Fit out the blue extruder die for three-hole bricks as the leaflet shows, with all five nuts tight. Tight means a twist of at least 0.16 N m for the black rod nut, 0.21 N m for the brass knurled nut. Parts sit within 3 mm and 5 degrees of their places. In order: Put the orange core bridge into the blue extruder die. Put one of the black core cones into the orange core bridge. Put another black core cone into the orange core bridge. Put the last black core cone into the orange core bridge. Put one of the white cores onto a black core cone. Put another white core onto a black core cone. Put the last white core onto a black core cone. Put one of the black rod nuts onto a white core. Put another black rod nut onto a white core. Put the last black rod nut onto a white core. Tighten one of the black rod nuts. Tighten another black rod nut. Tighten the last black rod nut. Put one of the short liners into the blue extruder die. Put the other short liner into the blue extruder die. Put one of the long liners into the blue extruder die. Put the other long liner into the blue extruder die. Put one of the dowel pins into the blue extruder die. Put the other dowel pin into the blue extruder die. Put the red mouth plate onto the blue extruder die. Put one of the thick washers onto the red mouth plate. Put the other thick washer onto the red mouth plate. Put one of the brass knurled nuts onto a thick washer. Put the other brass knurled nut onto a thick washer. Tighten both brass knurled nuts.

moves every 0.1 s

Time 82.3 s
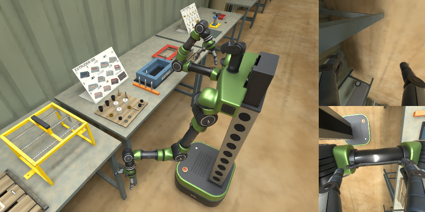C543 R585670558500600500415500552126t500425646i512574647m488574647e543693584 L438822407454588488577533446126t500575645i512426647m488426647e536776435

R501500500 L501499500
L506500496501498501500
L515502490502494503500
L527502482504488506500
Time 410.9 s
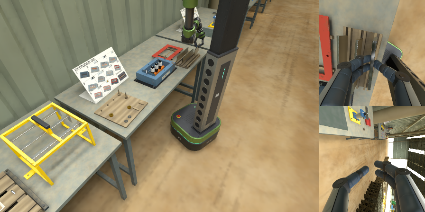C543 R702649777548534581518406529012t500485646i512514647m488514646e642660674 L599710705493600504590508458002t500511644i512492646m488492647e560657628

L459450468500476500500
L453458463500476500500
L449464461500476500500
L447467461500476500500
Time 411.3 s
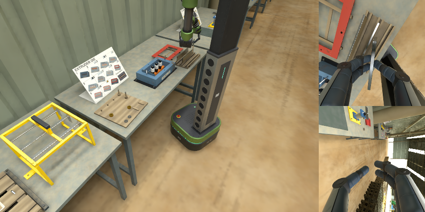C543 R702649776548534581518406529012t500485646i512514647m488514646e642660674 L587697696492600502598508481002t500511644i512492646m488492647e555660614

L445469463500475500500
L442472466500475500500
L438478473500475500500
L434485480500476501500
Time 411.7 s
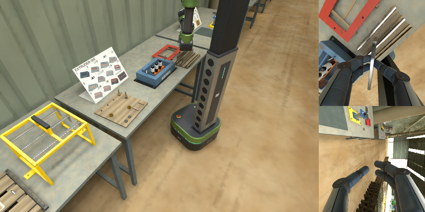C543 R702649776548534581518406529012t500485646i512514647m488514646e642660674 L565686684493600501599507513002t500511644i512492646m488492647e553660600

L430492486500476501500t500478488i500519490m500520489
L429496489500476501500
L428499486500476500500
L429500482500476501500
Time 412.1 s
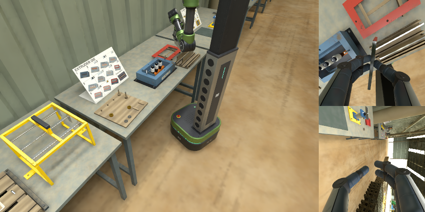C543 R702649776548534581518406529012t500485646i512514647m488514646e642660674 L542684680494600499591506540002t500511644i512492646m488492647e556660598

L432505475500475501500
L437510468500475501500
L447520460501475501500
L457530456501476501500
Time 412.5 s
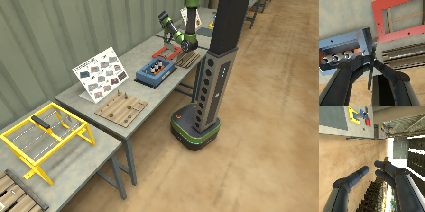C543 R701649776548534581518406529012t500485646i512514647m488514646e642660674 L520688671495600498576505565002t500511644i512492646m488492647e561659597

L469538458500477500500
L478542465500480500500
L488540478500484501500
L494534489500488501500
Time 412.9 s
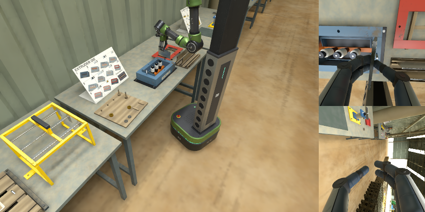C543 R702648776548534581518406529012t500485646i512514647m488514646e642660674 L511701659496600498558504581002t500511644i512492646m488492647e570658593

L498522496
hold
hold
hold
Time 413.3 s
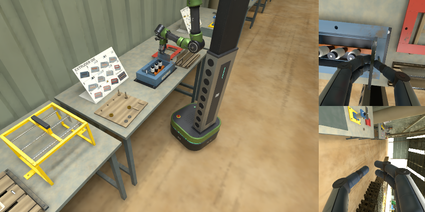C543 R701649776548534581518406529012t500485646i512514647m488514646e642660674 L510707658495600497553505584002t500511644i512492646m488492647e572657592

hold
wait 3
L500499499
hold
hold
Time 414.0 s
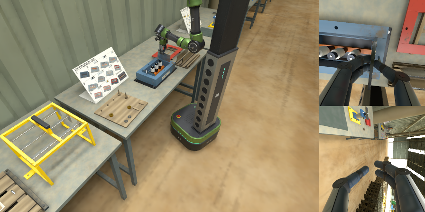C543 R702649776548534581518406529012t500485646i512514647m488514646e642660674 L510707658495600497553505584002t500511644i512492646m488492647e572657592

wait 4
L500498499499500500500
L499499497497499500500
L499500495m500521488
L499502495497499499500
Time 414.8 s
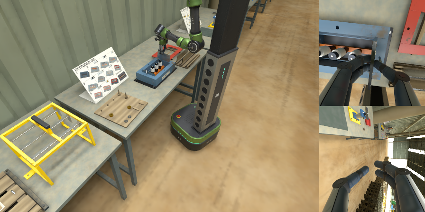C543 R702649776548534581518406529012t500485646i512514647m488514646e642660674 L510707658495600495553507585002t500511644i512492646m488492647e571657593

L500503496
L500504498
L501505498499500500500
L501505499
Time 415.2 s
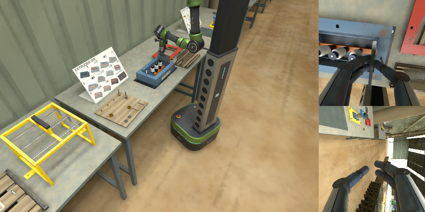C543 R701649776548534581518406529012t500485646i512514647m488514646e642660674 L510709657496600494552508585002t500511644i512492646m488492646e571657593

L502504499500500500500
L503504499
L503504499501500499500
L502504500501500498500
